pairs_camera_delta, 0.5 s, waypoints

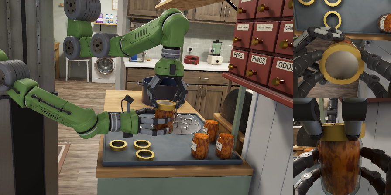R 55 78 834, 96 -1 28, 27 27 -93, 61, tips 18 -41 146, 18 36 147, -18 36 146, -18 -41 146. L 64 17 821, -8 96 27, 98 3 17, 55, tips 19 35 146, 18 -36 146, -18 -35 146, -18 35 146. Base. Camera 485, 7 -96 -27

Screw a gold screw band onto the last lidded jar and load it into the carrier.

R: position x=-1 y=+1 z=+0 rotation rx=+0.1 ry=+0.0 rz=+0.0 grip=-15 thumb thumb_x=+0 thumb_y=+29 thumb_z=-7 index index_x=+0 index_y=-38 index_z=-13 middle middle_x=+0 middle_y=-38 middle_z=-13 ring ring_x=+0 ring_y=+39 ring_z=-11 | L: position x=+0 y=-1 z=+0 rotation rx=-3.5 ry=+46.1 rz=+13.0 grip=-15 thumb thumb_x=+0 thumb_y=-27 thumb_z=-8 index index_x=+4 index_y=+38 index_z=-13 middle middle_x=+4 middle_y=+38 middle_z=-13 ring ring_x=+4 ring_y=-37 ring_z=-12 | base forward=+0 left=+0 turn_left=+0.0
